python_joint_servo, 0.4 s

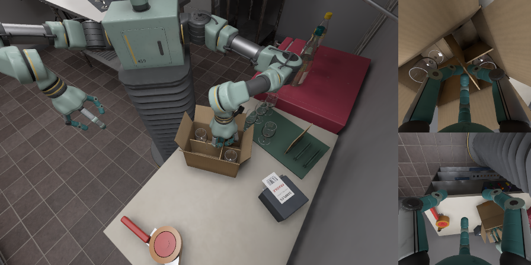R joints 129 50 -117 125 -87 81 113, 391 -184 260, 2 21 -98, -35 92 19, 75, tips 0 -45 146, 40 23 146, -39 23 146. L joints 79 53 -74 115 -138 124 88, 451 269 147, 2 2 -100, 34 94 3, 9, tips 0 15 147, 10 -6 145, -10 -6 145. Torso joints 405. Base. Camera 800 198 754, -55 -2 -83, 5 100 -6
right.servo_j([2.250, 0.865, -2.046, 2.178, -1.518, 1.411, 1.965])
right.gripper.move(0.075)
right.move_thumb(0.000, -0.045, 0.146)
right.move_index(0.040, 0.023, 0.146)
right.move_middle(-0.039, 0.023, 0.146)
left.servo_j([1.381, 0.918, -1.291, 2.005, -2.413, 2.166, 1.531])
left.gripper.move(0.009)
left.move_thumb(0.000, 0.015, 0.147)
left.move_index(0.010, -0.006, 0.145)
left.move_middle(-0.010, -0.006, 0.145)
torso.move(0.405)
base.move(0.000, 0.000, 0.000)

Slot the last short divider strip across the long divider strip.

right.servo_j([2.250, 0.865, -2.045, 2.179, -1.518, 1.411, 1.968])
right.move_index(0.040, 0.022, 0.146)
right.move_middle(-0.040, 0.022, 0.146)
left.servo_j([1.614, 0.972, -1.315, 1.978, -2.315, 2.313, 1.326])
left.gripper.move(0.027)
left.move_thumb(0.000, 0.022, 0.147)
left.move_index(0.019, -0.011, 0.146)
left.move_middle(-0.019, -0.011, 0.146)
